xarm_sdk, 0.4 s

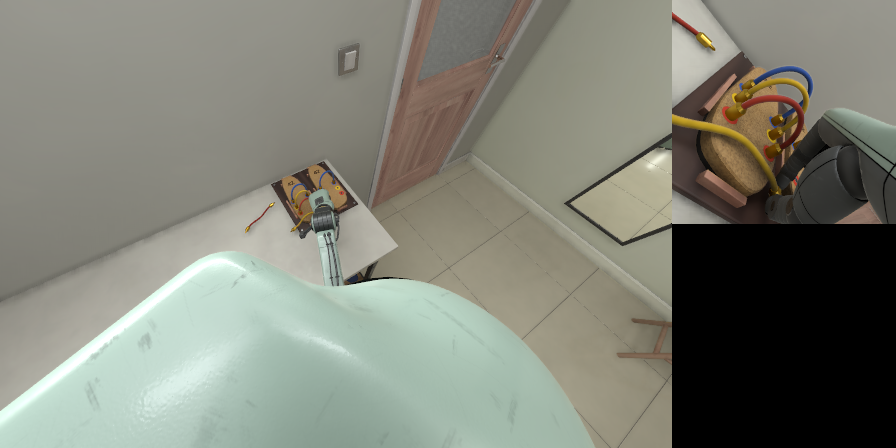R 439 442 856, 40 5 -92, 40 89 22, 3, tips 20 39 149, 21 70 151, 8 54 76, -14 52 67. Base. Head 43 60. Camera 79 45 1653, 37 34 -87, 68 -74 0
arm.set_servo_cartesian([438.8, 441.7, 855.7, 166.3, 19.6, 151.2])
arm.set_gripper_position(26)
arm.move_thumb(20.5, 39.5, 148.6)
arm.move_index(21.3, 69.7, 151.0)
arm.move_middle(8.5, 54.5, 75.8)
arm.move_ring(-13.6, 51.6, 67.4)
base.move(0.0, 0.0, 0.0)
head.move(42.5, 60.1)

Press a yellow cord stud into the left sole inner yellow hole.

arm.set_servo_cartesian([438.9, 441.7, 855.7, 166.3, 19.5, 151.2])
arm.set_gripper_position(50)
arm.move_thumb(20.4, 36.5, 148.7)
arm.move_index(20.9, 72.9, 150.9)
arm.move_middle(8.4, 54.0, 75.7)
base.move(0.1, 0.0, 0.0)
